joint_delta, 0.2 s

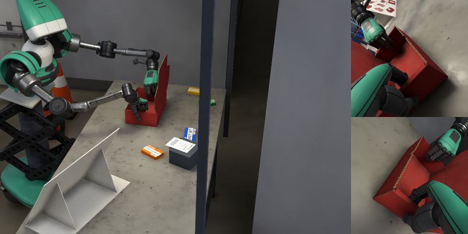R joints 75 21 -38 62 75 -86 -70, 659 -118 823, 18 -4 -98, -2 100 -4, 4, tips 13 35 124, 22 53 122, 7 54 122, -10 44 55, -22 42 51. L joints 81 29 -54 63 92 -78 -71, 654 119 825, 17 -2 -99, 3 100 -2, 3, tips 18 -34 124, 23 -53 124, 7 -51 124, -10 -43 56, -22 -42 51. Torso joints 153. Base. Camera 1308 -2067 2071, -20 83 -52, 97 23 0

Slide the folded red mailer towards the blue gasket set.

R500498501498503500503497t507537481i499491496m498489494r500499500l500499501 L497499501501502502499497t500464482i497513493m497514491r500500500l500500500 B522489497
